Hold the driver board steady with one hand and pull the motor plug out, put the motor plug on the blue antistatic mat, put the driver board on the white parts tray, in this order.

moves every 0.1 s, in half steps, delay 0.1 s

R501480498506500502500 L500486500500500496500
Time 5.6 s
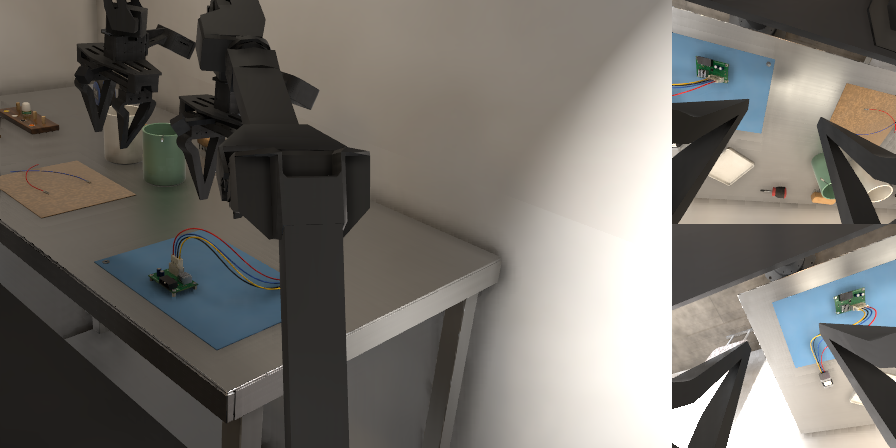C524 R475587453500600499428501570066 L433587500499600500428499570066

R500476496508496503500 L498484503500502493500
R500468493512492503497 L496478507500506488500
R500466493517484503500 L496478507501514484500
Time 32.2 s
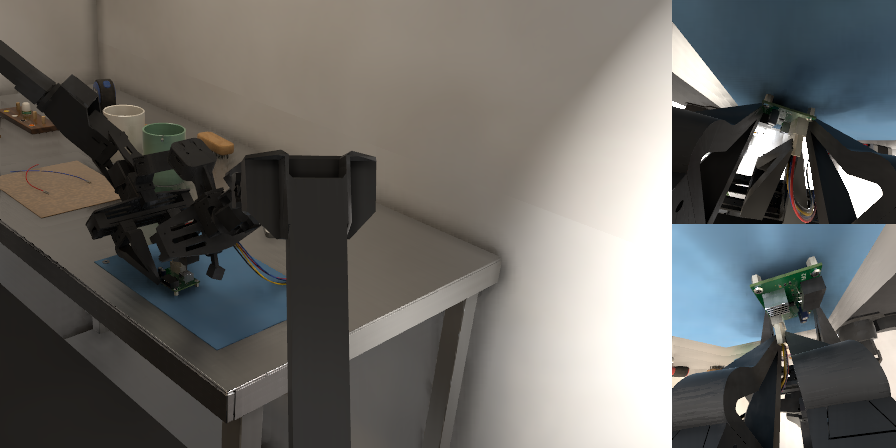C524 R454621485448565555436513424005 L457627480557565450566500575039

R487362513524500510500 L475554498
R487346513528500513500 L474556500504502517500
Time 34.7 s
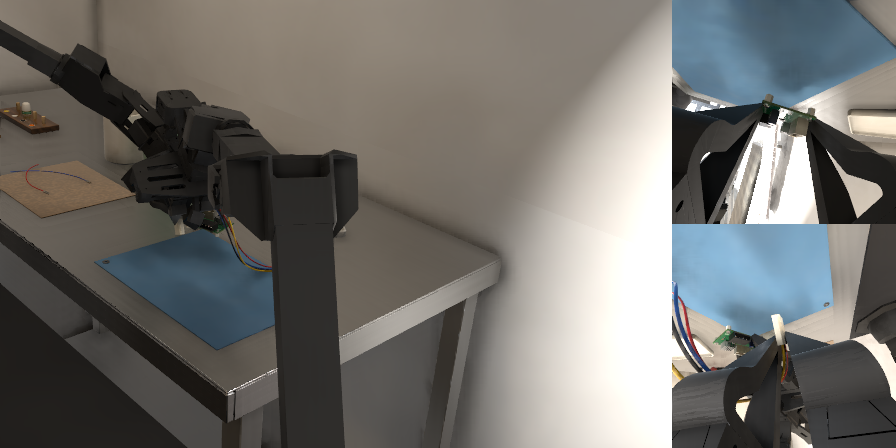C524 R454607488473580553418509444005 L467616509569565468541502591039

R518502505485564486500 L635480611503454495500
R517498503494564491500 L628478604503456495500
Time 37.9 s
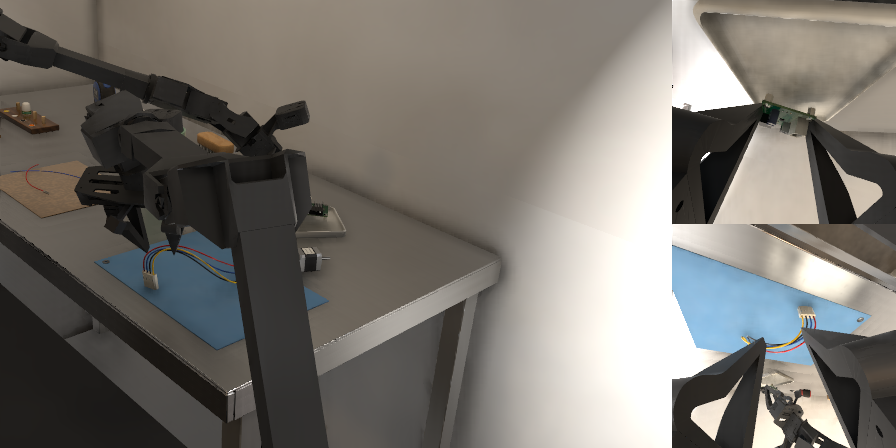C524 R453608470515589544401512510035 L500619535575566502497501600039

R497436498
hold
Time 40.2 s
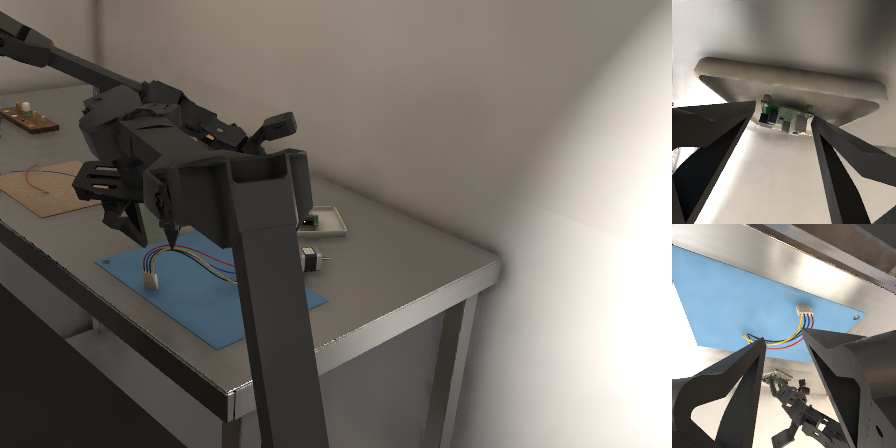C524 R452607470515588544401512510035 L496624537576565501496502600054

L478338501504500486500
L461344499
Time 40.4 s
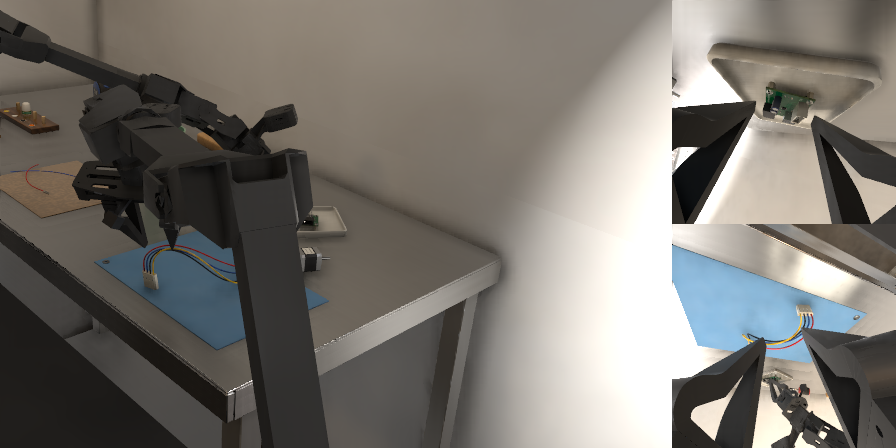C524 R452607470515588544401512510035 L495619536575566501497503600054

L451364500505500489500
L448386500
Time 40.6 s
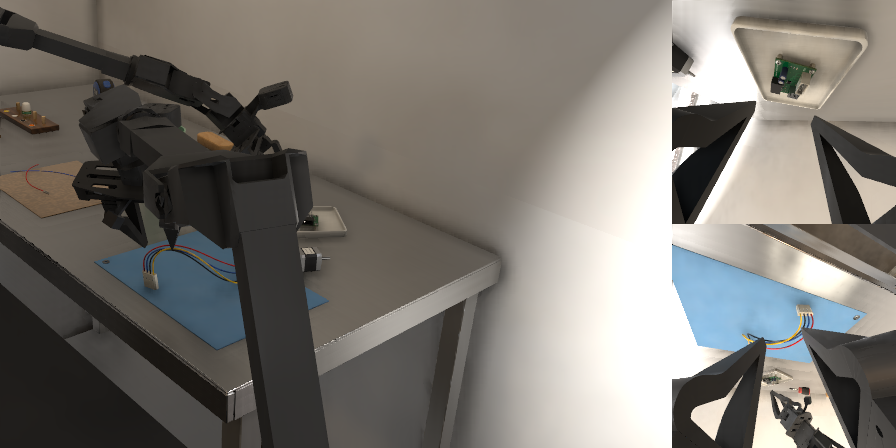C524 R452607470515588544401512510035 L493610536577564501497502600054

L457404501
L468416501
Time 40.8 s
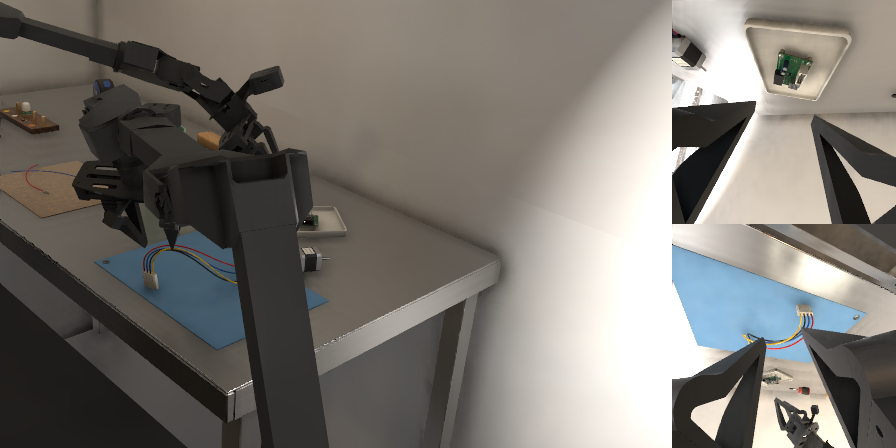C524 R452607470515588544401512510035 L489605536577564501497502600054

L478430501
hold
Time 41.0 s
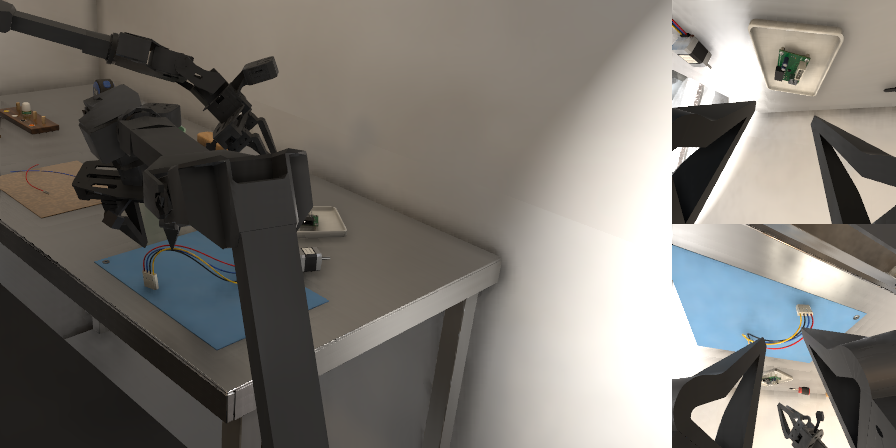C524 R452607470515588544401512510035 L487603536577564501497502600054

hold
hold
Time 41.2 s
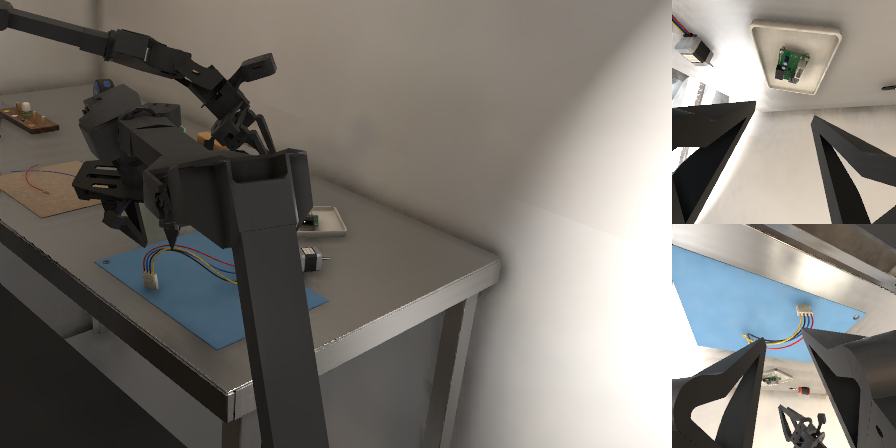C524 R452607470515588544401512510035 L487602536577564501497502600054

R507444493509498508503
R518440483507498507508
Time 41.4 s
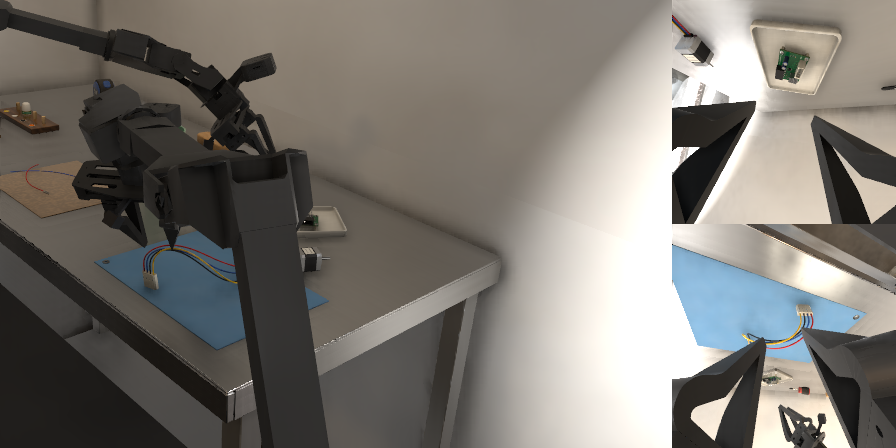C524 R452607470515588544401512510035 L487602536576564501497502600054

R535430467
R551418457507500507505
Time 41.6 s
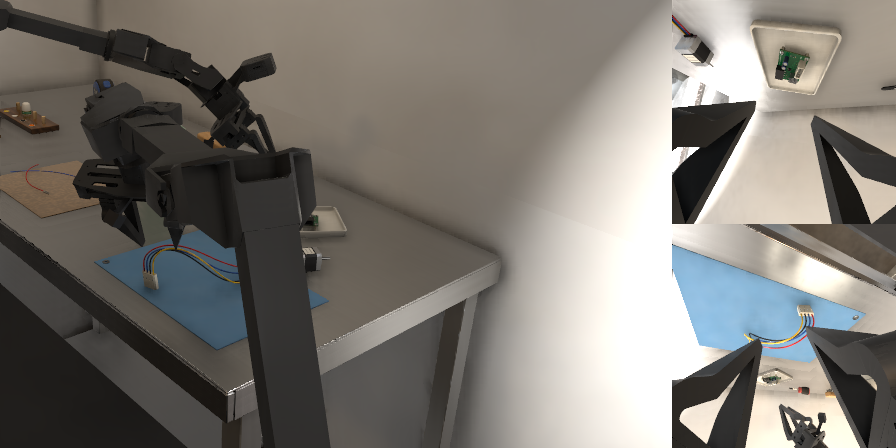C524 R453606468514589544401511509043 L487602536576564501497502600054

R566410444
R578410436510498506503
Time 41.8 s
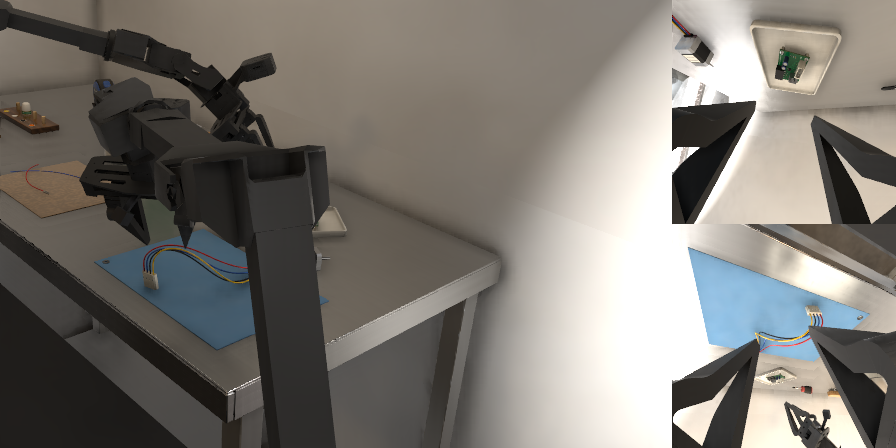C524 R457603465514589543401511509048 L486602536576564501497502600054

R583420429 L494450501
R582432426
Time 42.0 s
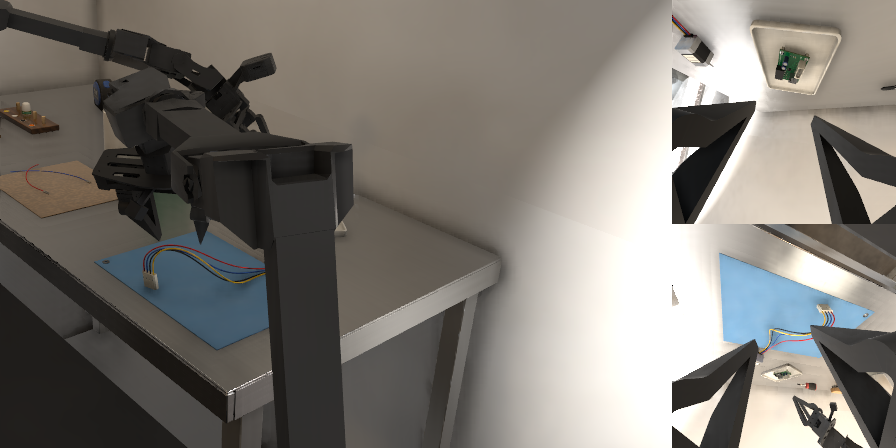C524 R462599460514589544401511509051 L486602536576564501497502600054

R573444433
R562452440508500505503 L494450501
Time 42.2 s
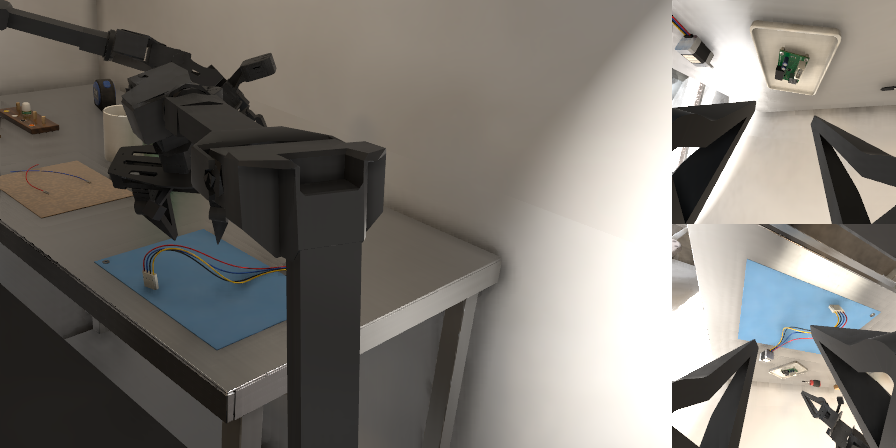C524 R468596454513589544401511509051 L486602536576565501497502600054

R548458454
R536462466
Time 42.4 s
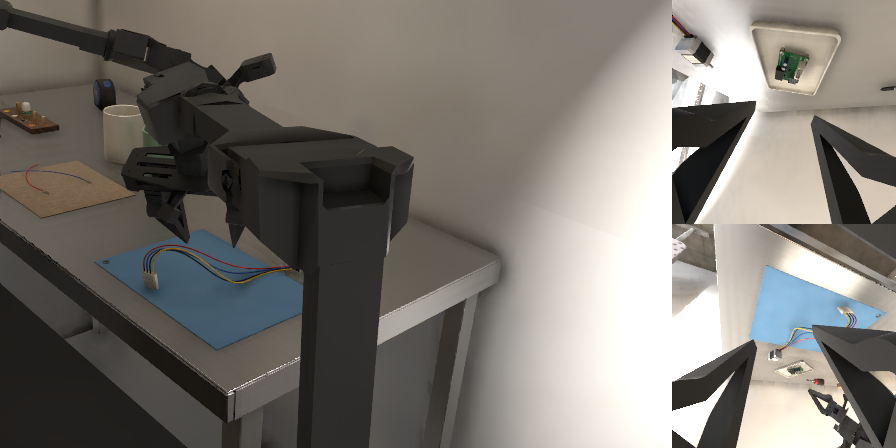C524 R472595450513589545401510509054 L486602536576565501497502600054

R523466479
hold
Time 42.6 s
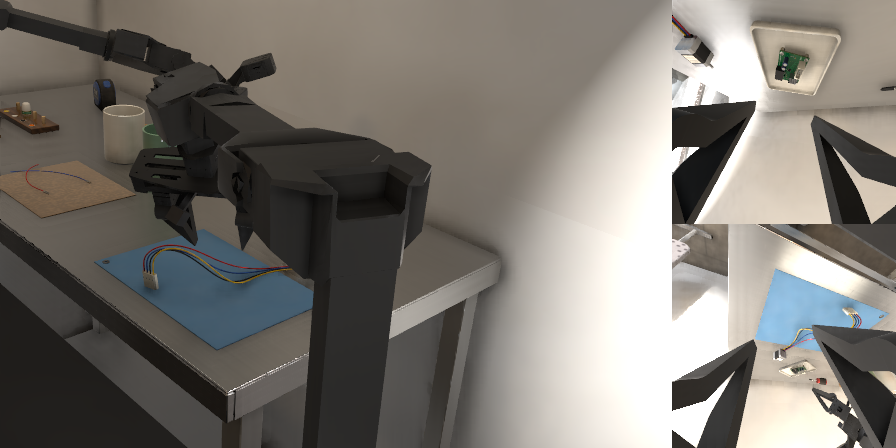C524 R475594448513588545401510509054 L486602536576565501497502600054

hold
hold
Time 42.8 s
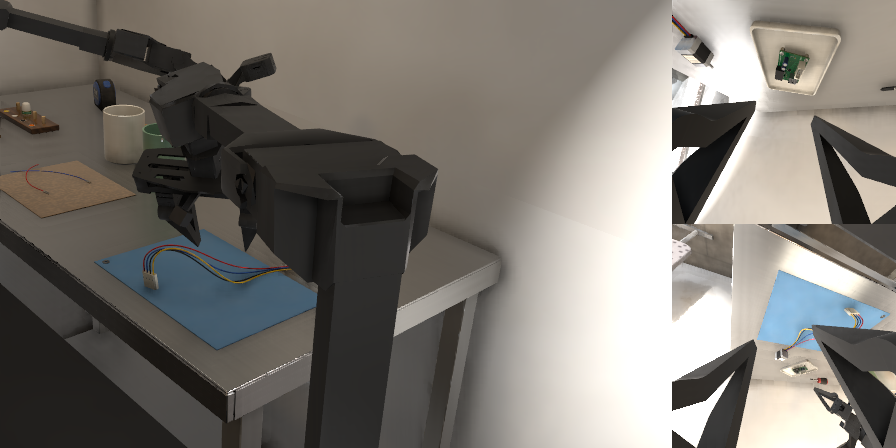C524 R475594447513589545401510509054 L486602536576565501497502600054

R504470498
hold
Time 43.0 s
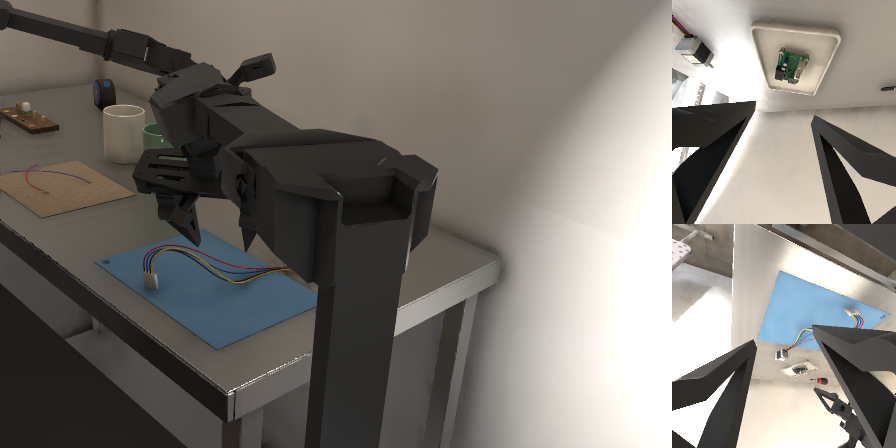C524 R475594447513589545401510509054 L486602536576565501497502600054

R504470498
hold
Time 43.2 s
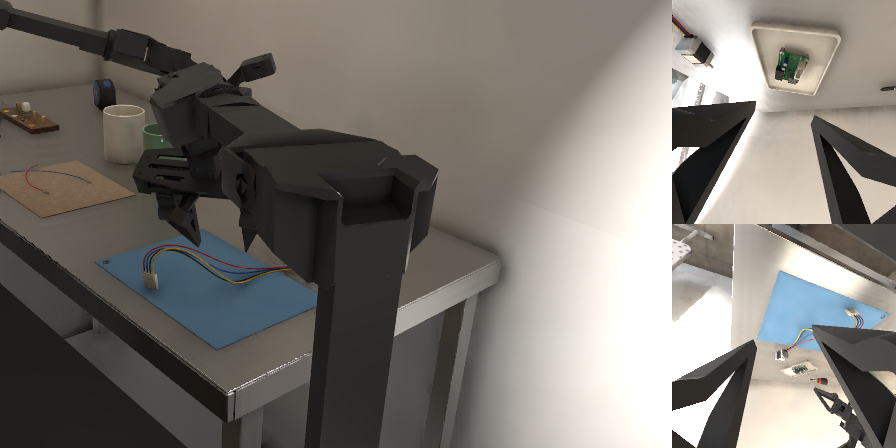C524 R476594447513589545401510509054 L486602536576565501497502600054

hold
hold
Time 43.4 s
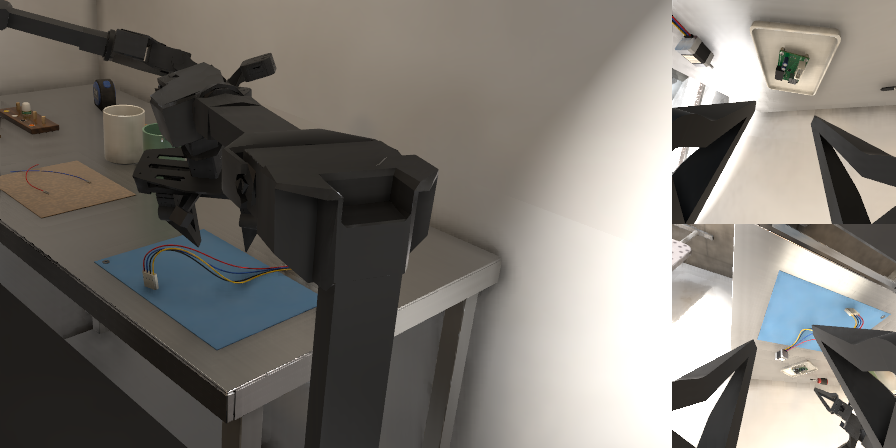C524 R476594447513589545401510509054 L486602536576565501497502600054

hold
hold
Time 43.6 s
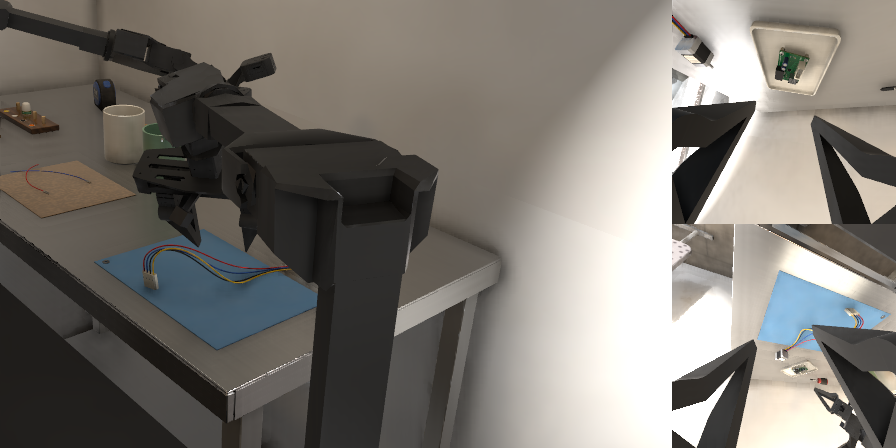C524 R476594447513589545401510509054 L486602536576565501497502600054

done
